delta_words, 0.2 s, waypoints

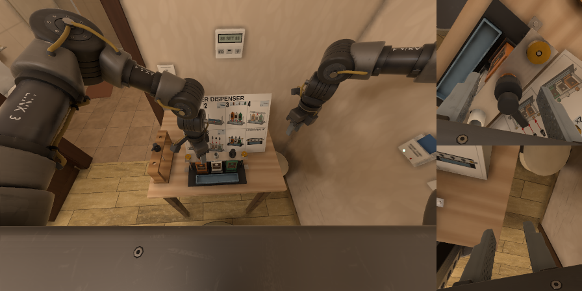R 313 487 403, 0 100 0, 88 0 48, 34. L -80 546 322, 0 100 0, -49 0 87, 69. Base. Head 0 56. Camera 1497, 0 83 56, 100 0 0

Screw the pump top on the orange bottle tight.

R right 0 tipaway 0 L up 1 ccw 30 B500500500 E500499
